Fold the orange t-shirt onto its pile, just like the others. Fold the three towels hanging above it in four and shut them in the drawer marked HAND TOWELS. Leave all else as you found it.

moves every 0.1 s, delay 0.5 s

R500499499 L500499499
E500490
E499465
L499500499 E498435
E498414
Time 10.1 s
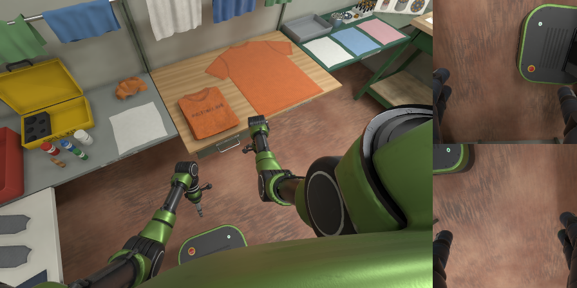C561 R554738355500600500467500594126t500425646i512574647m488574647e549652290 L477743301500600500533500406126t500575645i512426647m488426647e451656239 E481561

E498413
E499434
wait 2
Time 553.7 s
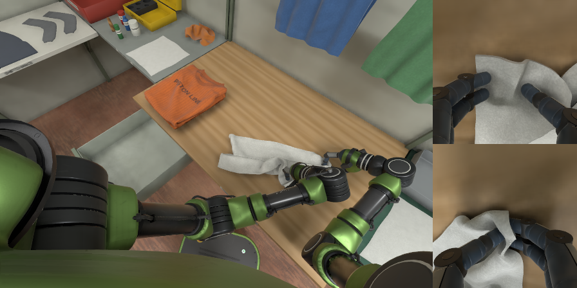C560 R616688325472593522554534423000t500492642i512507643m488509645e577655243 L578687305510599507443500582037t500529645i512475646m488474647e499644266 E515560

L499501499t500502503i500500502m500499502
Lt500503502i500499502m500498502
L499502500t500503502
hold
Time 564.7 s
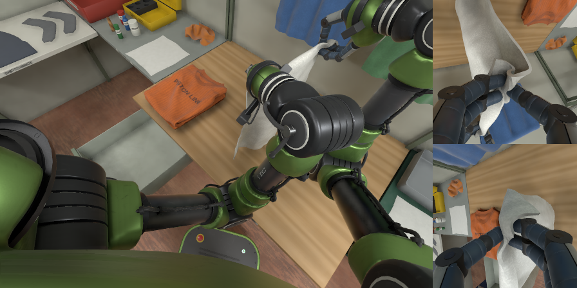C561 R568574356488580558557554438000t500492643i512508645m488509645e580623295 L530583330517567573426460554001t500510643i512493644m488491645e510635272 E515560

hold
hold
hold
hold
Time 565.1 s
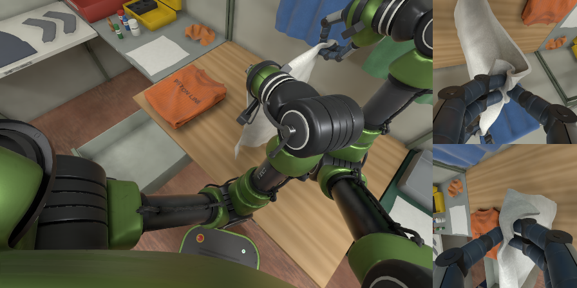C561 R568574356488580558557554438000t500492643i512508645m488509645e580623295 L530583330517567573426460554001t500510643i512493644m488491645e510635272 E515560

hold
hold
hold
hold
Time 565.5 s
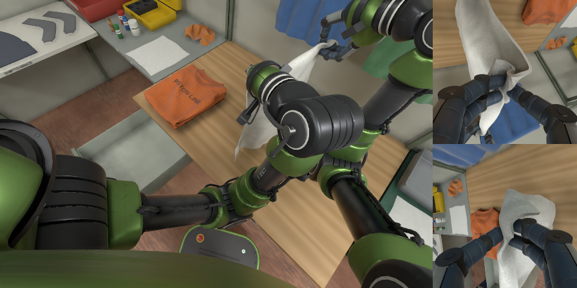C561 R568574356488580558557554438000t500492643i512508645m488509645e580623295 L530583330517567573426460554001t500510643i512493644m488491645e510635272 E515560

hold
hold
hold
hold
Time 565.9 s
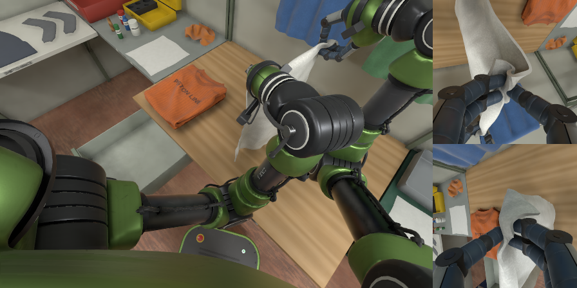C561 R568574356488580558557554438000t500492643i512508645m488509645e580623295 L530583330517567573426460554001t500510643i512493644m488491645e510635272 E515560

hold
hold
hold
hold
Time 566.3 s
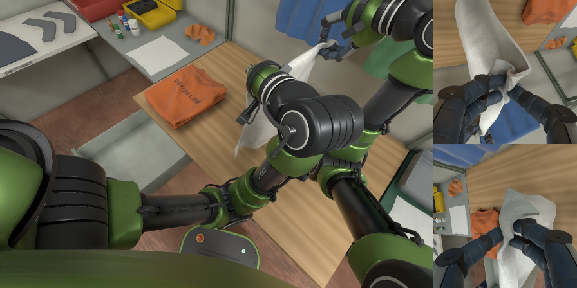C561 R568574356488580558557554438000t500492643i512508645m488509645e580623295 L530583330517567573426460554001t500510643i512493644m488491645e510635272 E515560

hold
hold
hold
hold
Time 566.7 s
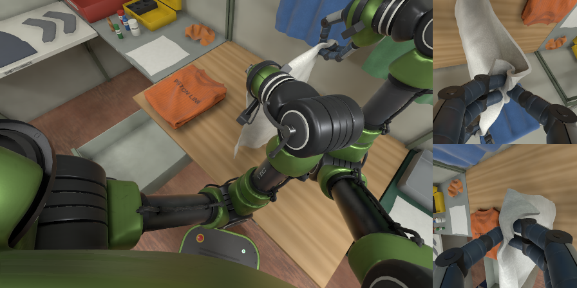C561 R568574356488580558557554438000t500492643i512508645m488509645e580623295 L530583330517567573426460554001t500510643i512493644m488491645e510635272 E515560

hold
hold
hold
hold
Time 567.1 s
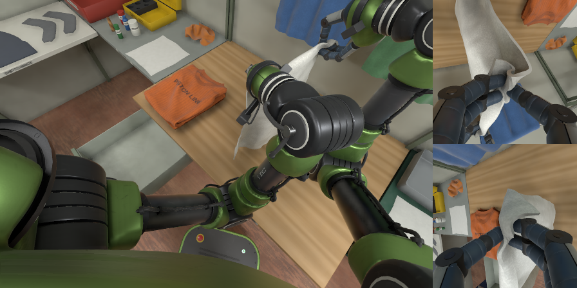C561 R568574356488580558557554438000t500492643i512508645m488509645e580623295 L530583330517567573426460554001t500510643i512493644m488491645e510635272 E515560

hold
hold
hold
hold
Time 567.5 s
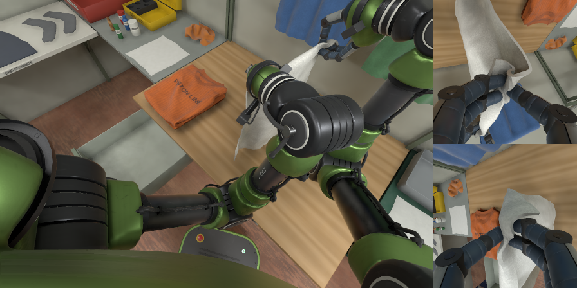C561 R568574356488580558557554438000t500492643i512508645m488509645e580623295 L530583330517567573426460554001t500510643i512493644m488491645e510635272 E515560

hold
hold
hold
hold
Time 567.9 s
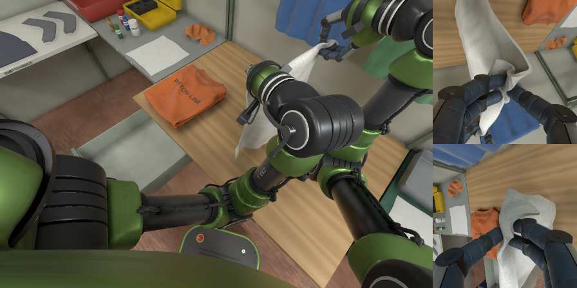C561 R568574356488580558557554438000t500492643i512508645m488509645e580623295 L530583330517567573426460554001t500510643i512493644m488491645e510635272 E515560

hold
hold
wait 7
R499499497 L499500498
R501499495 L501500495
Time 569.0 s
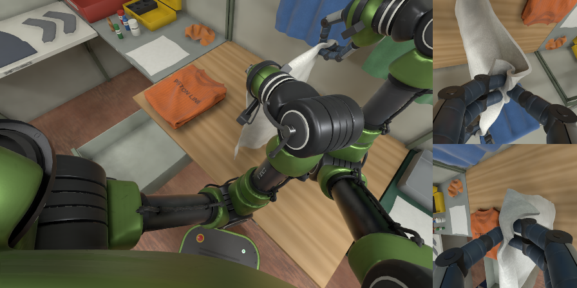C561 R568574356488580558557554438000t500492643i512508645m488509645e580623295 L530583330517567573426460554001t500510643i512493644m488491645e510635272 E515560

R503499491 L503500491
R505499487 L505499487
R507500482 L506500482
R509500479499500500500 L508501479
R510501476 L509502476500501499500
R511502475499500499500 L509503476
R510504476499500499500 L509504476
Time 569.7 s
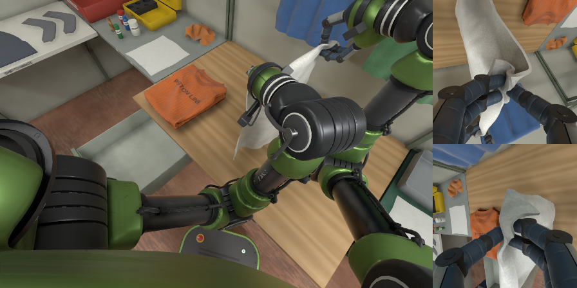C561 R569574355488580558557554438000t500492643i512508645m488509645e580623295 L531583329517567573426460554001t500510643i512493644m488491645e511635271 E515560

R509505478 L508505479
R507506482499500499500 L506506483499500499500
R505507487 L504508487
R502508492498500499500 L501510492
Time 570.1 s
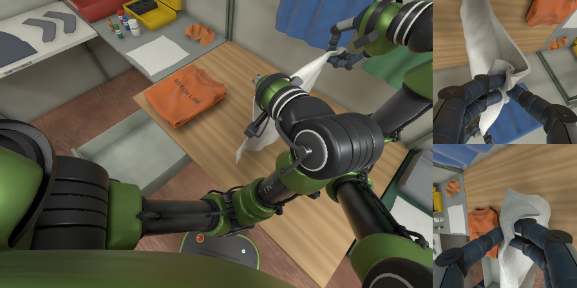C561 R572575348488581558557553438000t500492643i512508645m488509645e584624293 L534583323517567573426460554001t500510643i512493644m488491645e512635266 E515560

R499510497 L498511497499501500500
R496514502498501500500 L496515502
R493520507498501500500 L493520507498501500500
R491525510 L491525510498501501500
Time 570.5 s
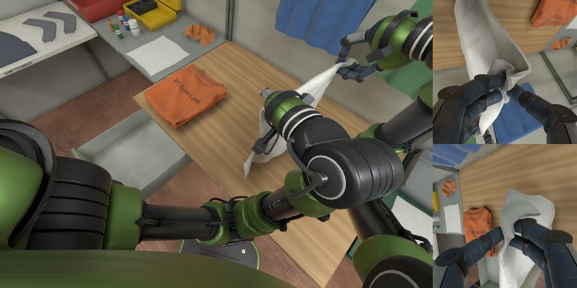C561 R576577341489581558558553437000t500492643i512508645m488509645e588626290 L537585315518567572426460555001t500510643i512493644m488491645e511636261 E515560

R490527513498500499500 L489527513497501501500
R489527514498500499500 L489527514497502501500
R488526515497501500500 L489526515497502500500
R487526517497501500500 L488526516497502500500
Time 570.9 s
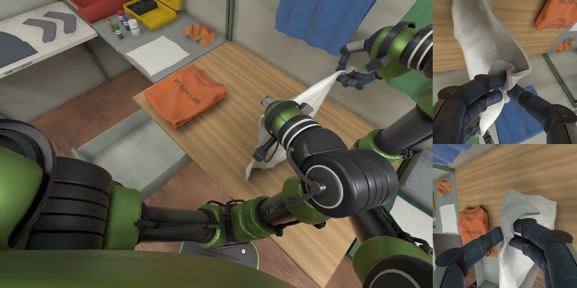C561 R577580339489582556558551436000t500492643i512508645m488509645e588629287 L538589314519567572427461556001t500510643i512493644m488491645e508639260 E515560

R486525518497501500500 L486525518497502500500
R485525520496501499500 L485525520497502500500
R484525522496501499500 L484525522496502500500
R483525524495501499500 L483526524496502500500
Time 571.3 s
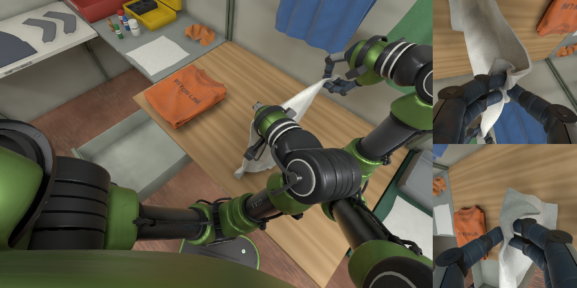C561 R574590343490584554558549435000t500492643i512508645m488509646e581635283 L535599318519570569428462558001t500510643i512493644m488491645e500644262 E515560

R482525524495501500500 L482525525496503500500
R482525524495501499500 L482525525496503499500
R482525525495501499500t500505498i500496499m500495498 L482525524495503499500
R483525524495501499500i500497499m500496498 L482525524495502499500
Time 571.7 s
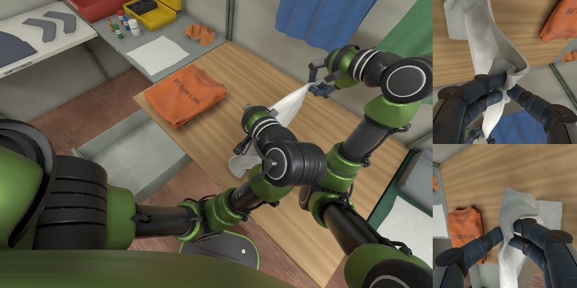C561 R570600350490586550557546432000t500492643i512508645m488509646e575639279 L531609325521573566430464562001t500510643i512493644m488491645e491649265 E515560

R483524524495501499500i500496499m500495498 L483525523495503500500
R483524523495501499500t500504499i500497499m500496499 L483524523495503500500
R484524523495501499500 L484524523495503500500
R484524523495501499500 L484524523495503500500
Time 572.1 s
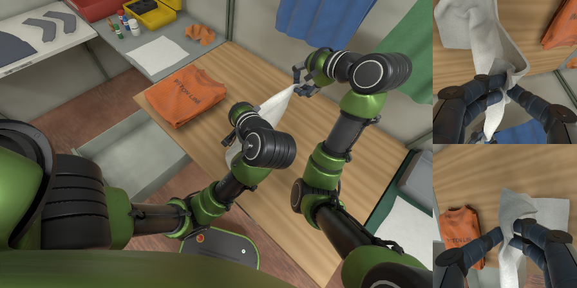C561 R564609359492589544556541428000t500492643i512508645m488509646e569641279 L525618334523576561432468566001t500510643i512493644m488491645e481653267 E515560

R484524523495501499500t500506498i500495499m500494498 L484524523495503500500
R484523523495501498500i500495498 L484523523494503500500
R484522523495501498500t500505498m500495498 L484523523494503500500
R485521522494501498500t500507497i500494498m500493497 L484522522494503500500
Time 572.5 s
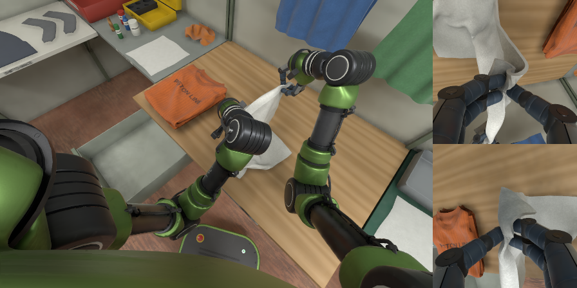C561 R558618368493592538556535425000t500492643i512508645m488509646e565640280 L519627342525580555434473570001t500510643i512493644m488491645e473655268 E515560

R485521521494501499500t500505498i500495499m500494498 L485521521494502500500
R487518518495501499500t500507497i500494498m500493497 L487518519495502500500
R488516516496500499500t500505498i500495498m500494498 L489515516495502500500
R491512512497500499500t500508497i500494497m500493497 L491512512496502500500
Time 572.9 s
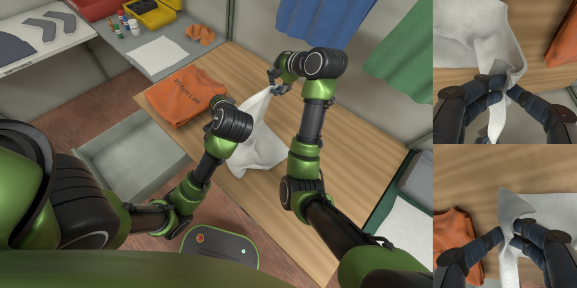C561 R553627376495595531556529422000t500493644i512508646m488510646e561639282 L514636351527584548437478574001t500509643i512493644m488491645e467656269 E515560

R493509510498500499500t500506498i500495498m500494498 L493509509497501500500
R495506506 L495506507498501500500
R497504504499500499500 L497503504
L499501502
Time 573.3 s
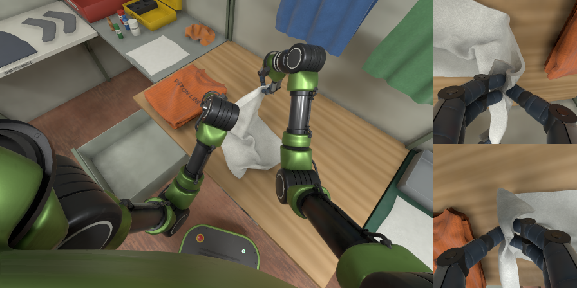C561 R547635384497597524555521419000t500493644i512508646m488510646e558636286 L509644359529587540439484578001t500509643i512493644m488491645e465656271 E515560

Rm500493497
L500500499
hold
hold
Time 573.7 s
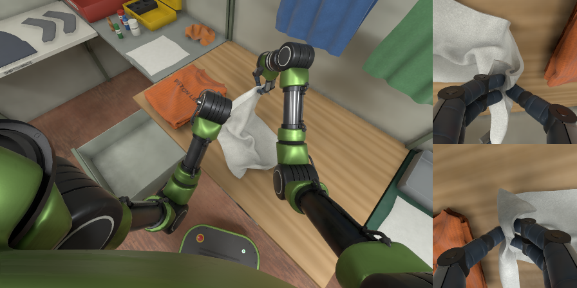C561 R545639388499598521555518419000t500493644i512508646m488510647e557633289 L506648363529589536441488579001t500509643i512493644m488490645e464656272 E515560

hold
hold
R501499499 L501499499
hold
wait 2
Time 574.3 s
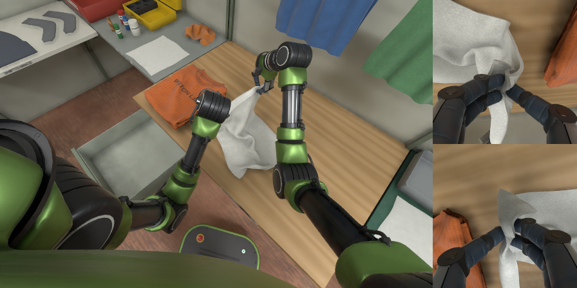C561 R544640389499598520556517419000t500493644i512508646m488510647e557633289 L506649364529589535441488580001t500509643i512493644m488490645e464655273 E515560

R501499497 L501499498
R502499496 L501499497500501501500
R504499493501501501500 L503500496
R505500490 L504500495
R508500486502501502500 L505501493500501500500
R509502483502501502500 L506501492500501501500
R511503480503501503500 L507503490499502501500
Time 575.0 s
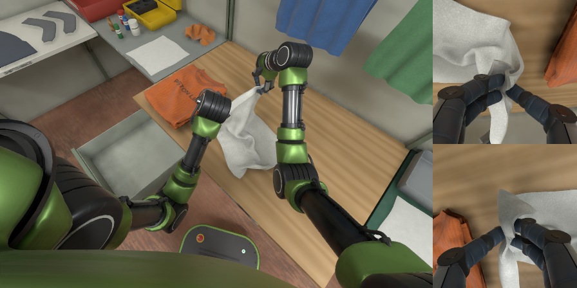C561 R545640388499598520556517419000t500493644i512508646m488510647e557633289 L506649363529589535441488580001t500509643i512493644m488490645e464655273 E515560

R513505478503501503500 L509504488499502501500
R514506476504502504500 L509506487499502501500
R513507475504502504500 L509506486499502502500
R513508475504502504500 L510507486499502502500
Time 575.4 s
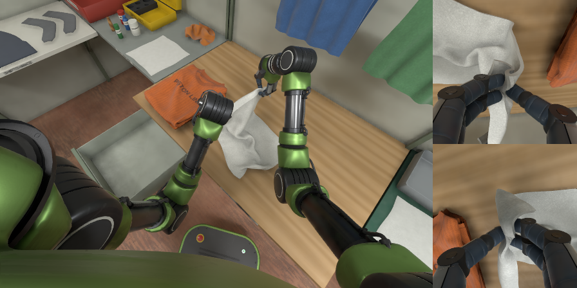C561 R547640385498598522554519418000t500493644i512508646m488510647e558635286 L508649362529589535442487580001t500509643i512493644m488491645e464656272 E515560

R513509476504501504500 L510507486499502502500
R513511476504501505500 L510509485
R513513475505502506500 L510510485500502502500
R513515475505502506500 L510512483500502502500
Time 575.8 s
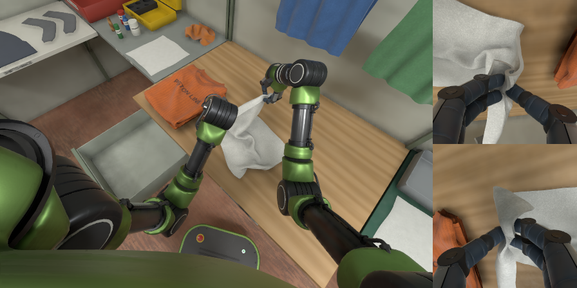C561 R551642378494596526552525418000t500493644i512508646m488510647e560641279 L511651358528590533444487582001t500509643i512492645m488491645e464656270 E515560

R512517474505502506500 L510513482500502503500i500510496
R512519475506502506500 L510514482500502503500
R511521476506502506500 L510516482500502503500
R511522477506502506500 L508517483500502503500
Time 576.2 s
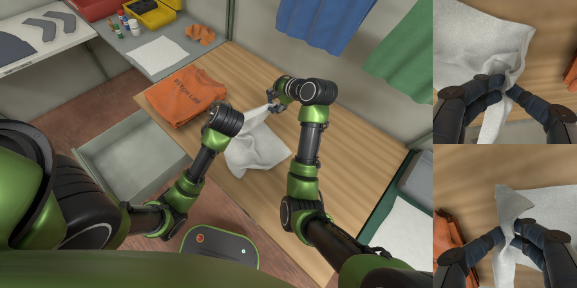C561 R555645370490595531549531419000t500493644i512508646m488510647e563647269 L514653354527591532446487583000t500509643i512492645m488491645e464656268 E515560

R510523478506502506500 L507517484500501503500
R510523479506501506500 L506517485499501503500
R509523481506501506500 L506517486499501503500
R508524482506502506500 L505517487500501503500
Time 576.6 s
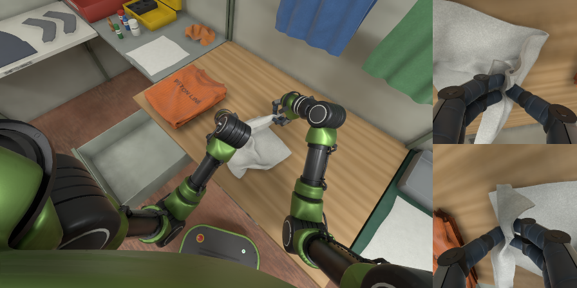C561 R560652361483591538544542420000t500493644i512508646m488509646e564653255 L518659348524592531448485584000t500509643i512492645m488491645e462657264 E515560

R507524483505502505500 L504518488500502503500
R507525483505502505500 L503518489500501504500
R507524485505501504500 L503517490499501504500
R506523487505501504500 L503516491499501503500
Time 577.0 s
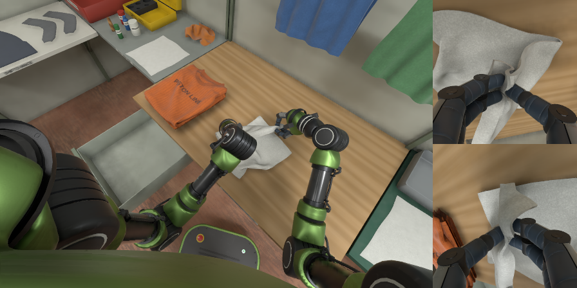C561 R564660354477586545539551423000t500493644i512508646m488509646e562657241 L521665342521593531450483585000t500509643i512492645m488491645e460658261 E515560

R504521489504501504500 L502515492500501503500
R503517491504502503500 L500513494
R502513493503501502500 L500510495500501502500
R501509495 L500506497
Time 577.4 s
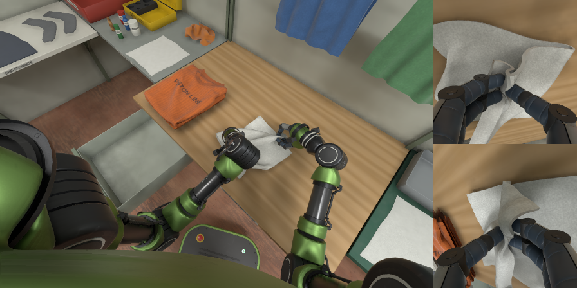C561 R567669348473582551534558426000t500492644i512508646m488509646e560658230 L522672338518594530452481586000t500509643i512492645m488491645e458658259 E515560

R501506497501500501500 L500504498500500501500
hold
hold
hold
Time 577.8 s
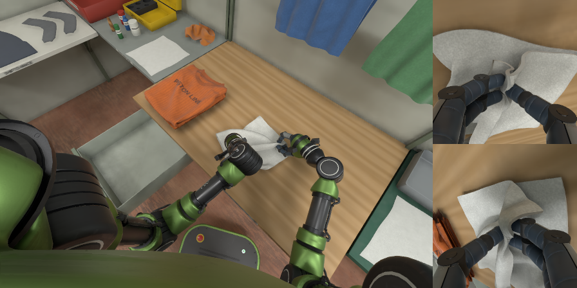C561 R568676345470577556530563428000t500492644i512508646m488509646e557658223 L523677336515594530454480586000t500509643i512492645m488491645e457658258 E515560

hold
hold
R499499499
hold
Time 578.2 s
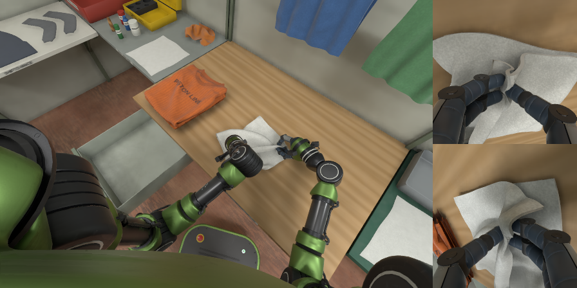C561 R569678344469576557529564429000t500492644i512508646m488509646e556658221 L523679335514595530454480586000t500509643i512492645m488491645e456658257 E515560

hold
R499500499501500500500 L499500499499500500500
R499501498 L499502498497501500500
R500503497502500501500 L499504497495501500500
R501505496503501501500 L499506496492502501500
R501507495504501502500 L499508495490502501500
R501507494505500502500 L498509494489502501500
R501507494505500502500 L499509494489502501500
R501506495504500502500 L499508495490502501500
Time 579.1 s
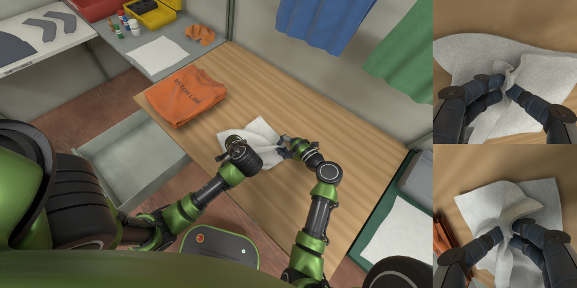C561 R569679344469576557529565430000t500492644i512508646m488509646e556658221 L523679335514595528454481587000t500509643i512492645m488491645e457658257 E515560

R500505496503500501500 L499506496492501501500
R500503497502500501500 L499504497495501500500t500488495i500510496
Rt500504498i500497499m500496498 L499502497t500490495i500509496m500509496
R500499498t500498500i500502500m500501500 L500501496499500500500t500491496i500508496m500509497
